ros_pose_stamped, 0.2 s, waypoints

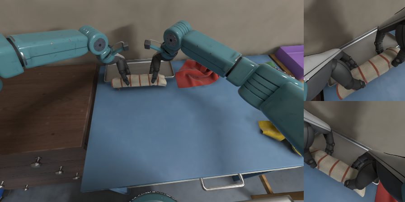R 626 -56 818, -32 31 -89, 94 -1 -34, 35, tips 15 12 124, 21 60 124, 5 65 125. L 630 53 816, -32 -31 -89, -94 2 33, 37, tips 15 -8 124, 21 -58 124, 4 -61 125. Base. Head -6 54. Camera 176 -7 1262, 58 -6 -81, -10 -99 0
right_pose: {position: {x: 0.6264, y: -0.0557, z: 0.8178}, orientation: {x: -0.712, y: -0.664, z: 0.012, w: 0.229}}
right_gripper: {position: 0.0353}
right_thumb: {thumb_x: 0.0148, thumb_y: 0.0125, thumb_z: 0.1244}
right_index: {index_x: 0.0210, index_y: 0.0601, index_z: 0.1240}
right_middle: {middle_x: 0.0046, middle_y: 0.0653, middle_z: 0.1251}
left_pose: {position: {x: 0.6297, y: 0.0526, z: 0.8161}, orientation: {x: 0.700, y: -0.676, z: -0.008, w: 0.231}}
left_gripper: {position: 0.0366}
left_thumb: {thumb_x: 0.0149, thumb_y: -0.0079, thumb_z: 0.1243}
left_index: {index_x: 0.0211, index_y: -0.0580, index_z: 0.1240}
left_middle: {middle_x: 0.0044, middle_y: -0.0610, middle_z: 0.1249}
base: {forward: 0.0000, left: 0.0000, turn_left: 0.000}
head: {pan: -0.100, tilt: 0.948}

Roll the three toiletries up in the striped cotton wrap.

right_pose: {position: {x: 0.6375, y: -0.0558, z: 0.8094}, orientation: {x: -0.715, y: -0.668, z: -0.012, w: 0.204}}
right_gripper: {position: 0.0235}
right_thumb: {thumb_x: 0.0160, thumb_y: 0.0281, thumb_z: 0.1227}
right_index: {index_x: 0.0205, index_y: 0.0599, index_z: 0.1238}
right_middle: {middle_x: 0.0045, middle_y: 0.0627, middle_z: 0.1247}
left_pose: {position: {x: 0.6419, y: 0.0536, z: 0.8088}, orientation: {x: 0.700, y: -0.683, z: 0.016, w: 0.206}}
left_gripper: {position: 0.0237}
left_thumb: {thumb_x: 0.0157, thumb_y: -0.0263, thumb_z: 0.1234}
left_index: {index_x: 0.0211, index_y: -0.0550, index_z: 0.1240}
left_middle: {middle_x: 0.0045, middle_y: -0.0596, middle_z: 0.1247}
base: {forward: -0.0003, left: 0.0000, turn_left: 0.000}
